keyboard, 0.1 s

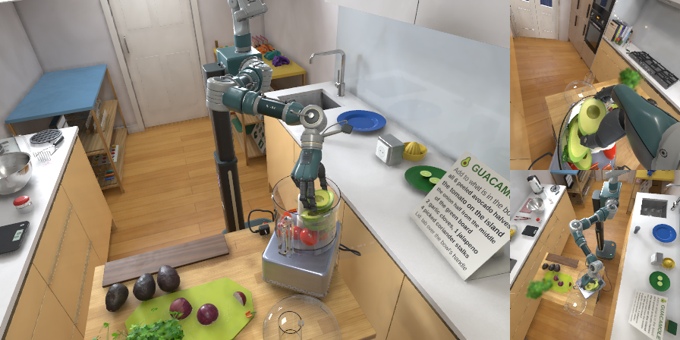R 136 600 722, 23 96 -16, -55 -1 -84, 71, tips 15 3 125, 24 92 126, 6 87 125, -10 43 56, -22 42 51. Base. Camera 886, -4 56 83, 100 7 0

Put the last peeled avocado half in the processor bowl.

> x14 thumb 0 -3 -1 index 0 3 0
